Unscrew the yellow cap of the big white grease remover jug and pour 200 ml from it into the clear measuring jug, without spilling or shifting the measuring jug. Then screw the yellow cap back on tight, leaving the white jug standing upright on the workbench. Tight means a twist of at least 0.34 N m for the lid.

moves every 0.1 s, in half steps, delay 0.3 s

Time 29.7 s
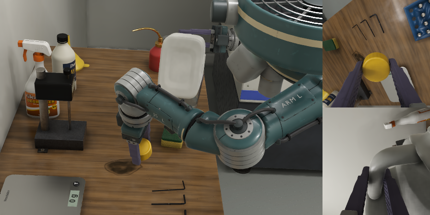C534 R522677602403491477500593463024e583629601 L500684473508593536469537412046e541630420

hold
hold
R498496503
hold
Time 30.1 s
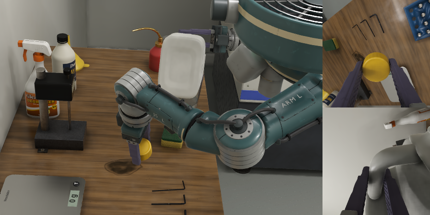C534 R522677602403490477500592462024e583630601 L500684473508593536469537412046e541630420

hold
hold
hold
hold
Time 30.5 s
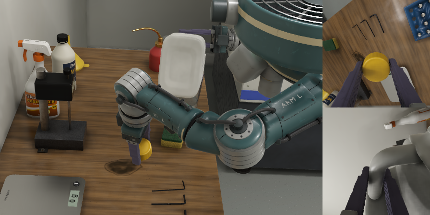C534 R522677602403490477500593462024e583630601 L500684473508593536469537412046e541630420

hold
hold
hold
hold
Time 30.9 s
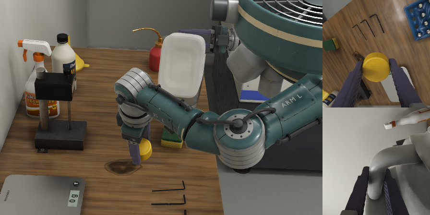C534 R522677602403490477500592462024e583630601 L500684473508593536469537412046e541630420

hold
hold
R498496499
R497494489508500498500
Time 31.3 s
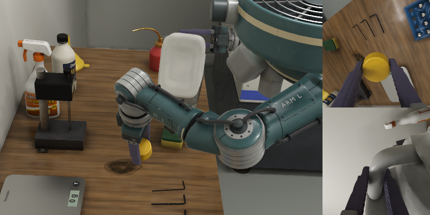C534 R522677602403490477500592462024e583630601 L500684473508593536469537412046e541630420

R495494476520500498500
R495494472525500496500
R496496470525500496500
R497496482514498499500
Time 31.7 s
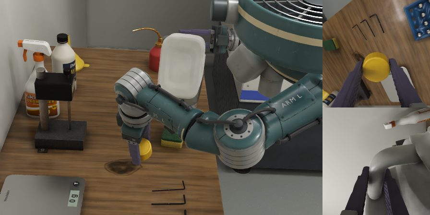C534 R521677600403493477501595468024e583626602 L500684473508593536469537412046e541630420

R500496493502498501500
hold
hold
hold
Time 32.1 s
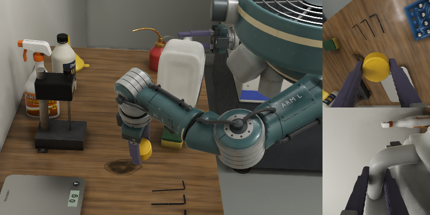C534 R521677596403499476503599483024e584623603 L500684473508593536469537412046e541630420

R498498496503500499500
R496498491508500498500
R497496482517500498500
R496498475524500498500
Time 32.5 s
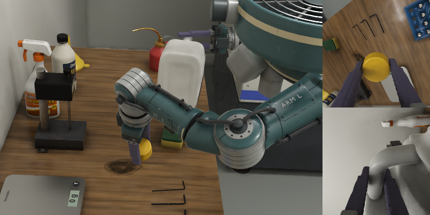C534 R521677595403499476503599484024e584622603 L500684473508593536469537412046e541630420

R495502469528500495500
R490502465531498495500
R478500458530496496500 L499498502498496499500
R463500451527494497500 L500494504498488496500
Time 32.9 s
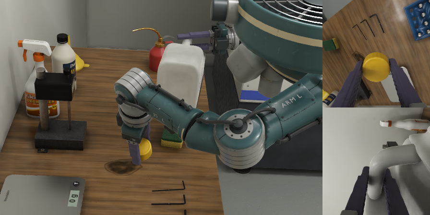C534 R520677591403506477505600501024e585618604 L500684473508593536469537412046e541630420

R448500445523490497500 L500492507494480494500
R438500439522488499500 L500490509493472492500e493490505
R437502436522490499500 L499488511492468491500e492486507
R438504432523490500500 L499486511490466490500
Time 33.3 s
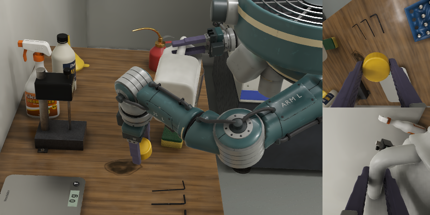C534 R514679582404515477509596526024e584616605 L500684473507593535475536410046e541630420

R438506430523488500500 L500486512490464490500
R442506428524488498500e461528487 L501488510490464490500
R445506423526488499500e454528483 L499488511491466492500
R451506421527488501500 L499486511491466492500
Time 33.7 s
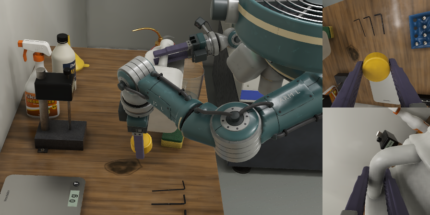C534 R501680568406521474507589546024e579621603 L500681476506595530500530405046e539628422

R459508419527488501500 L500486509491464492500
R463508416527486501500 L501488510492464493500
R472506415529486502500 L500488512491464495500
R481506413530488503500 L499486511490464494500
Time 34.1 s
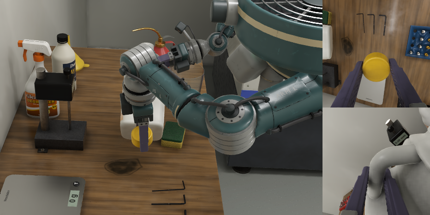C534 R489682551408528471503576565024e569628598 L500678478505597524527522406046e537626425

R492508410530488503500 L499486511491464495500
R498508407529486505500e446524449 L500486509491464495500
R507510407529486505500 L501488510491464495500
R512512410529486505500 L499488511490464497500
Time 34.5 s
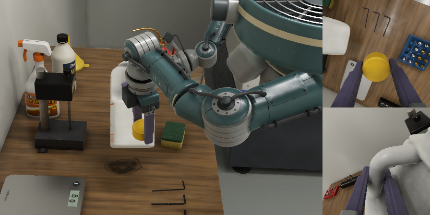C534 R484685532410533471496559580024e559635590 L500675480504598518552514416046e535625429

R521516411529486505500 L499486511492464498500
R526518414528488507500 L501486510492464498500
R531520414527488509500 L500488509492462498500
R533522415526488508500 L499488511492462498500
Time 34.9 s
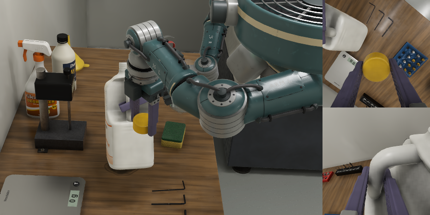C534 R486688512412537470486539591024e549641576 L500673482502599512574507433046e534623433

R533522418527490506500 L499486511493464500500e493482517
R538526418527490506500 L499486511493464500500e496486516
R537524422524490507500 L500486509493466500500e495490520
R534522432521490507500 L502488508493468500500
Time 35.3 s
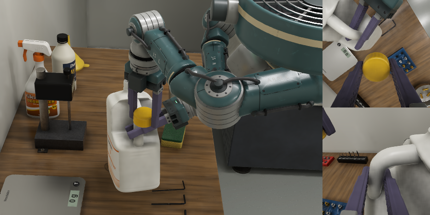C534 R492693494412537470476519595024e546649560 L500670484501600507590502456046e532621437

R525518448518492505500 L500490507495474501500
R516512468512496502500 L500494504497484501500
R508504486508498502500 L498496503498492499500
R503498495
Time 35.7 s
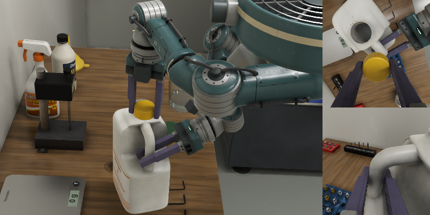C534 R500699478412537471469503595024e549653545 L501667486500600501598501479046e532619441

hold
R499496502504500500500
hold
hold
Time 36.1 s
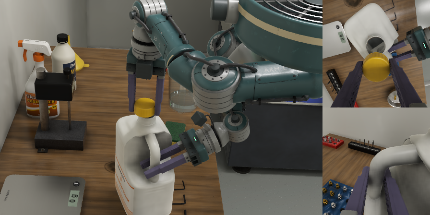C534 R502700475412538471468500595024e550654542 L500667487500600500599500485046e531619442

R498498499 L501506505507500500500
L502512513515500497500
L503516515518500497500
L503514515518500497500
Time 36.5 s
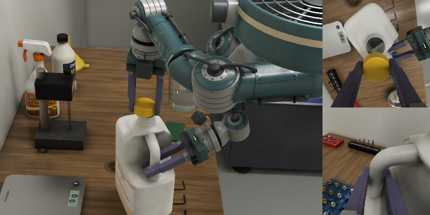C534 R502700475412538471468499595024e549653542 L500667487500600500599500484046e532619441

L502514513517500498500
L502516513514500499500
L501514510508500498500
L499508506
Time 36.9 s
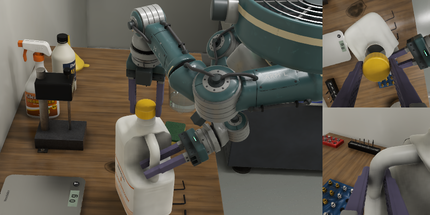C534 R502700475412538471468499595024e549653542 L501670490502599514599500485046e533623438

L500502507
L502500508
L501500510
L501502510
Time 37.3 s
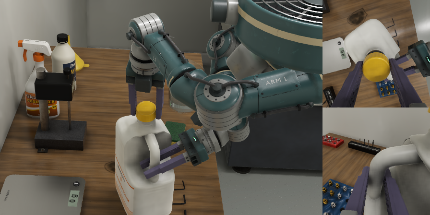C534 R502700475412538471468499595024e549653542 L501672492503598519599499484046e533625438

L500504504492500502500
L499504502485500503500
L498506499482500503500
L498506499482500503500
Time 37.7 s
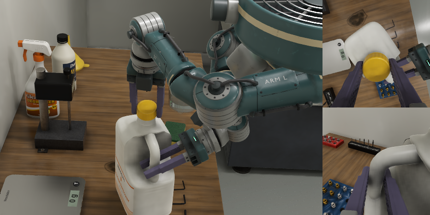C534 R502700475412538471468500595024e550654542 L502673494503598518599500485046e533625440

L499508497485500503500
L498508499487500502500
hold
L500500500
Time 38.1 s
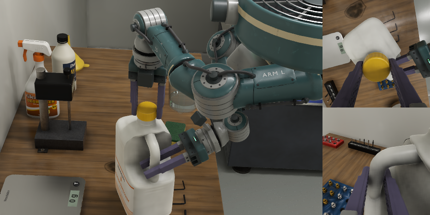C534 R502700475412538471468500595024e549653542 L502674493501600504599500485046e532623446

hold
hold
L500506500
L500512500500508500500
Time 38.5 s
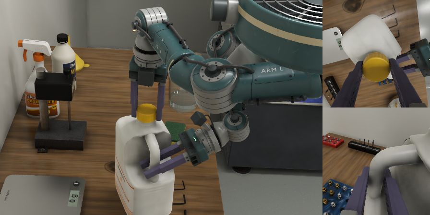C534 R502700474412538471468499595024e549653542 L502675493500600500599500484046e532623447

L498510499500544500500
L500504500501584498500
R500494500502500504500 L498502499502602501500
L500502500502604501500e496490495
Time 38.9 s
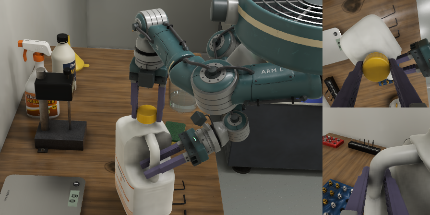C534 R502700475413539471468499595024e549653542 L502677493500600500598500478046e532623448

L498502499500606500500
L497502501500606500500
R499496502 L499502502501606498500
L499502502500606500500
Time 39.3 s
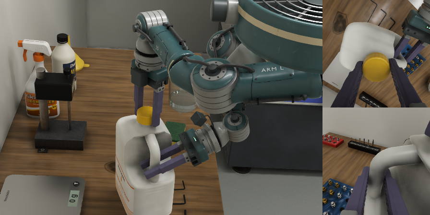C534 R502700475412539471468499595024e549653542 L502677493500600500557500418046e532621447

L500502500502606501500
R500496500505500503500 L498502499503606499500e496486495
L498502499500606500500
L498500499500606500500
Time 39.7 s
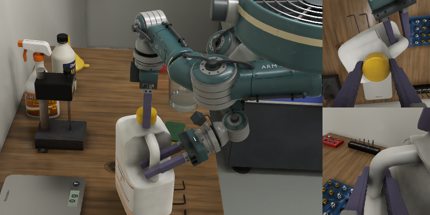C534 R501700475412538471468500595024e549654542 L502677493500600500491500400046e532620447

L499502502500606500500
L499502502500608500500
L500502500502608501500
L500502500502606501500
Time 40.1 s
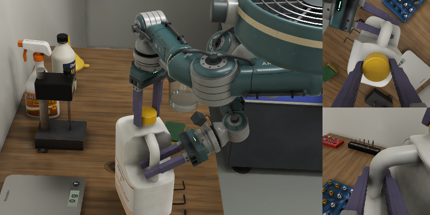C534 R501700475412538471468499595024e549654542 L502677493501600500417501444046e531618446

L500502500500606500500
L499502502500606500500
L499502502502606501500e498492499
L499502502502608501500
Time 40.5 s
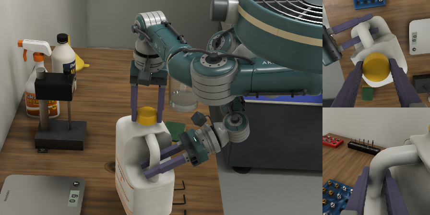C534 R501700475412538471468499595024e550654542 L502677493501600500402501520046e531617446

L500502500502606501500
L500502500502606501500
L499502502502606501500
L499502502502602501500
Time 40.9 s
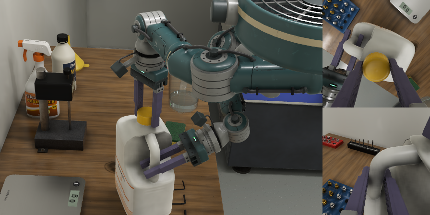C534 R501700475412538471468499595024e550654542 L502677493501600500445501584046e531616446

L500502500502588501500
L498502499502566501500
L496502500501538503500
L494502499498518503500
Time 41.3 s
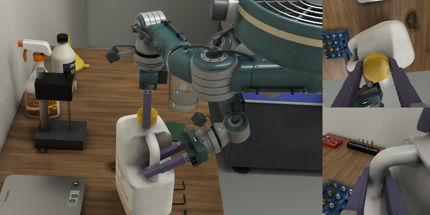C534 R501700475411537472470498595024e550654541 L502677493501600500516500599046e531616446

L495502497
L495502497497504505500
hold
hold
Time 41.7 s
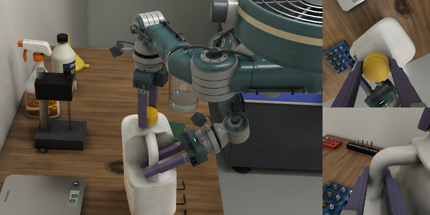C534 R501700475411537472470499595024e550654542 L502677494503600501538498593046e531616446

L496502495497518505500
L496502495498528503500e498492499
L496502495498524503500
L494500494494512506500
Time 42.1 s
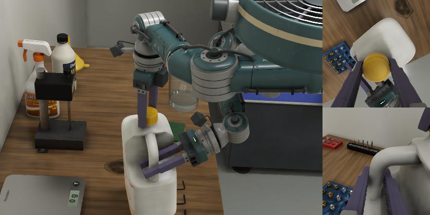C534 R501700475411537472469499595024e550654542 L502677494502600501538498592046e531616446

hold
hold
L496500495494504503534
hold
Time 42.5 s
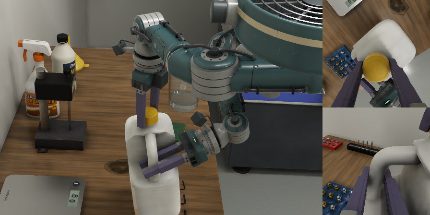C534 R501700474411537472470500595024e550654542 L502678494502600503548497588046e531615445

hold
hold
L498500496
hold
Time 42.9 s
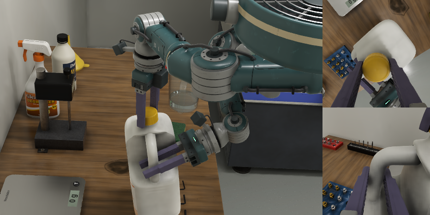C534 R501700474412537471470501595024e550654542 L502678494502600503548496588046e531615445

hold
hold
L500496500
L500482500
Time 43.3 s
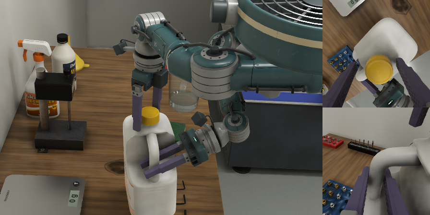C534 R501700475412537471468499595024e550654542 L502678493501600500550499587080e531615446

L498466499
R500496507504502505500 L499454486
R501496519503504511500 L499452469
R499496538501506514500e505504512 L501470445
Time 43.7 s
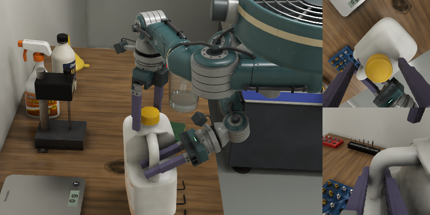C534 R501700475412537471468499595024e550654542 L502675493500600500550500587080e530613446

R492494555502510517500e503502523 L501490429
R478494566503512515500e499498530 L501498434
R465498574502514508500 L500500452
R455498578505514503500 L501500475
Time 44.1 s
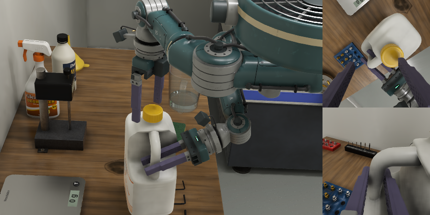C534 R501699480408530474472497596024e551655545 L502667484500600500550500587080e531610435

R452498581506516501500
R452498581503516502500
R451500578503516502500
R450500580504516500500
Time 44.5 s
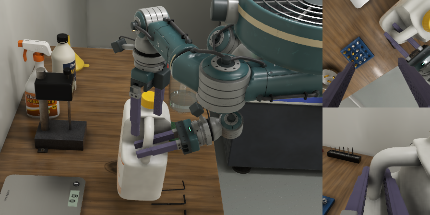C534 R494699496405525483481496598024e549653554 L502667476500600500550500587080e533610429

R453500579504514500500
R454502577504514500500
R458508570504514500500e493488512
R469520554504512500500
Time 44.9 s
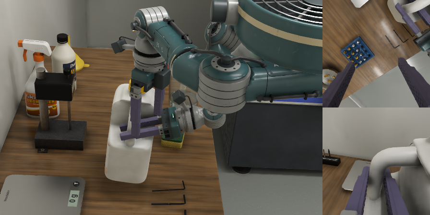C534 R483700513403525494493497600024e549650561 L502667476501600500550500587080e532610430

R479528536504508500500
R490526517
R497520505
hold
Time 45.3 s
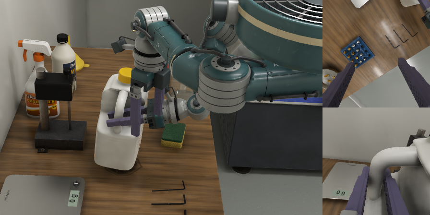C534 R475703527403524502502497600024e548650561 L502667476501600500550500587080e532610430

hold
R499498502
hold
hold
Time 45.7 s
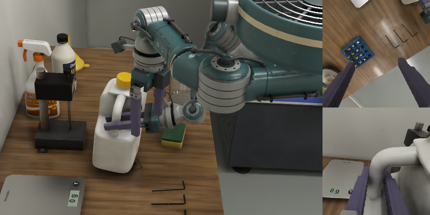C534 R474707528403525503502497600024e549651559 L502667476501600500550500587080e532610430

R500506500503500495500
R500514500503500490500
R499520502503500490500
R499522502503500490500
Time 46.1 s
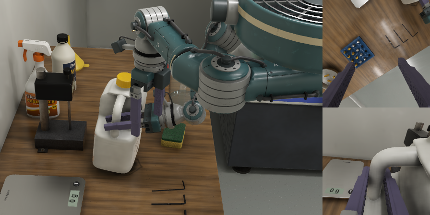C534 R474707528403525503502496600024e549651559 L502667476501600500550500587080e532610430

R500518500
R500510500
hold
hold
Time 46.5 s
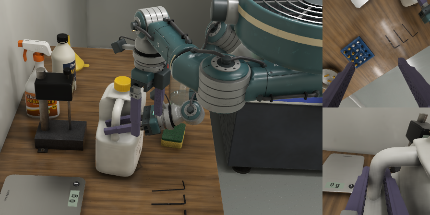C534 R474712528405532503502497600024e549652558 L502667476501600500550500587080e532610430

R502506501500498500512
hold
R502506501501500498500
hold
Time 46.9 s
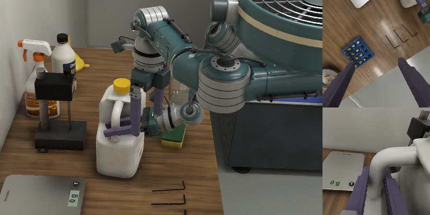C534 R474713528405532503502497600024e549652558 L502667476500600500550500587080e532610430

R498500499
hold
hold
R509496500
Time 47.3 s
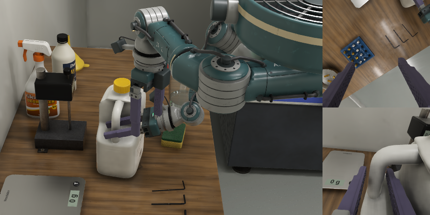C534 R474713528405532503502497600036e549652558 L502667476501600500550500587080e532610430

R522492499
R539488500
R557482498
R567478499
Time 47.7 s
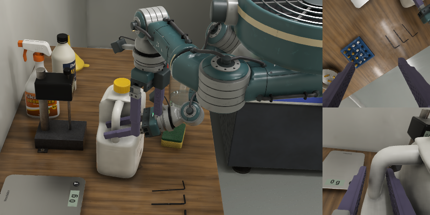C534 R475713528405532503502497600036e550652559 L502667476500600500550500587080e532610430

R570476499e513496530
R568476498
R561478498
R545486498
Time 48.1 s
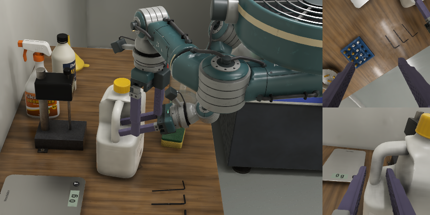C534 R488709528406533503502497600036e553651567 L502667476501600500550500587080e532610430

R529490498
hold
hold
R500500500
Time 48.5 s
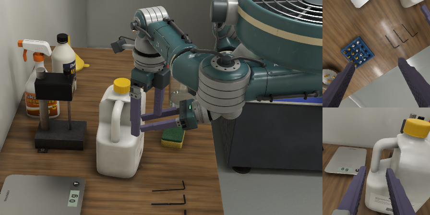C534 R500705527406533503502497600036e555651570 L502667476501600500550500587080e532610430

hold
hold
hold
hold
